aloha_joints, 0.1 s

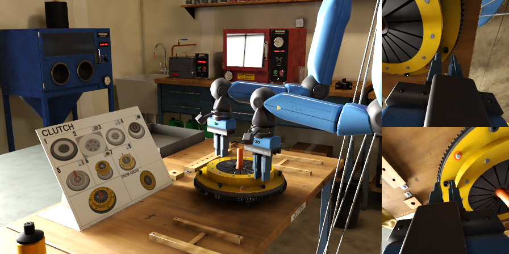R joints -4 3 95 0 -98 140, 454 -189 925, 0 0 -100, -69 72 0, 17. L joints -32 -7 105 0 -99 -104, 346 49 926, 0 0 -100, -70 71 0, 18. Torso joints 839. Base. Camera 516 1194 1343, 3 -97 -23, -100 -3 -1
[-0.558, -0.116, 1.835, 0.004, -1.719, -1.808, 0.19, -0.068, 0.053, 1.650, 0.002, -1.705, 2.444, 0.18, 0.839, 0.000, 0.000, 0.000]

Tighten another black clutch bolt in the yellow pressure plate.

[-0.537, -0.102, 1.870, 0.004, -1.767, -1.547, 0.19, -0.062, 0.035, 1.717, 0.001, -1.754, 2.133, 0.18, 0.839, 0.000, 0.000, 0.000]
